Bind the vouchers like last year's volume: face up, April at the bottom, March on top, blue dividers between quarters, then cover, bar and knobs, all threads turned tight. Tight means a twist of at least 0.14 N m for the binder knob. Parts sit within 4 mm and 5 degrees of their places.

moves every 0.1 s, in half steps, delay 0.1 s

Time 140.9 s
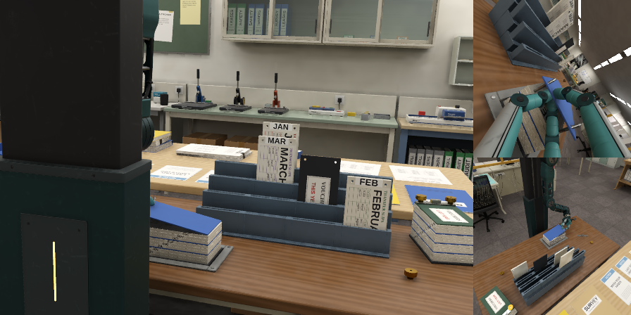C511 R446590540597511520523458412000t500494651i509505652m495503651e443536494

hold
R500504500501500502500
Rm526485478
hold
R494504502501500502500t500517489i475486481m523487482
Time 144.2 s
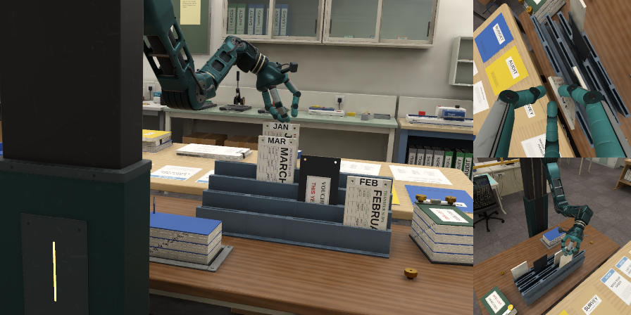C511 R535537600545589496414543472023t500480652i518510653m483510653e467517543

R498532501
R498522501
hold
hold
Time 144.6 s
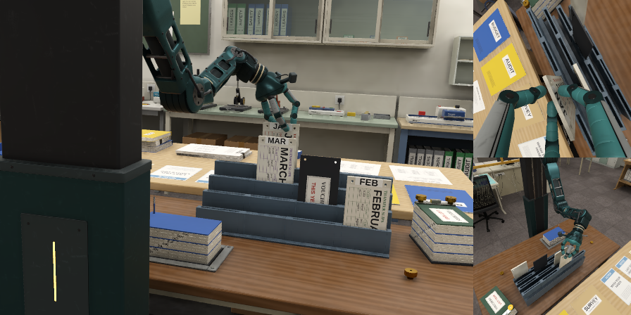C511 R535542601546589497414543472023t500480652i518510653m483510653e466519541

hold
Rt500503501i496498500m503498500
Rt500504501i495497500m505497500
R500498500t500505500i495497500
Rt500506500i495497500m505497500
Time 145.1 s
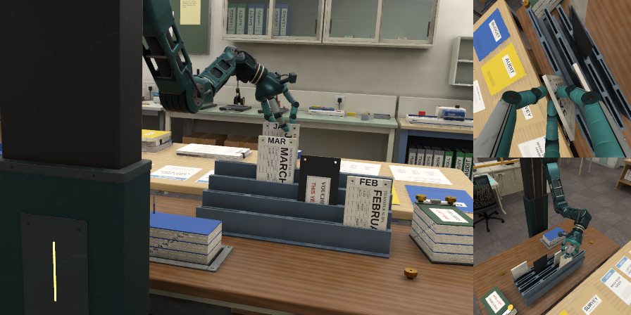C511 R535542601546589497414543472017t500483653i514508653m486508653e466519541

Rt500506500i495497500m505497500
Rt500506499i499499499m505497499
Rt500507499m506497499
Rt500507499m506496499
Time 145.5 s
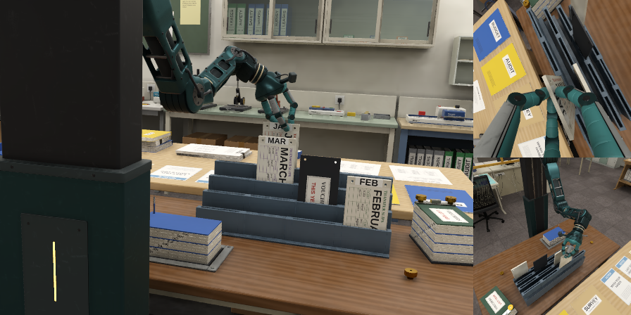C511 R535542601546589497414543472009t500489653i513508654m490506653e466519541

Rt500503500m501500500
Rt500507495i484491492m511494493
Rt500515489i474485483m521488483
Rt500521485i468482476m528484476
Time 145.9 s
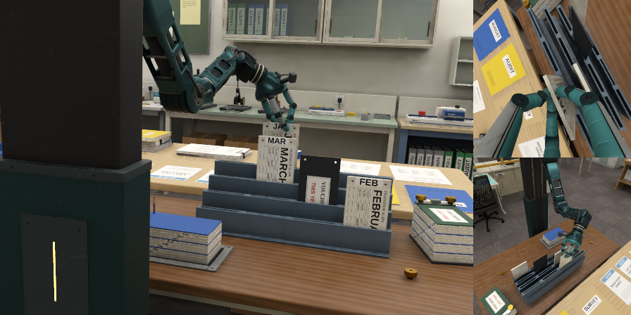C511 R535542601546589497414543472004t500492652i513508653m493504652e466519541

Ri470482477m526485478
hold
R500494500
R500480500
R500464500
